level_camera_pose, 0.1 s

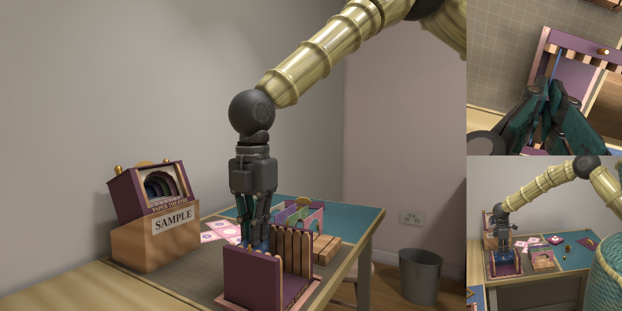R 35 212 539, 1 100 1, 81 0 -59, 6. Camera 317, 0 11 99, 100 3 0
R509553385501600501581500441006

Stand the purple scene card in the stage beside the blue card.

R509551385500600501581500441008
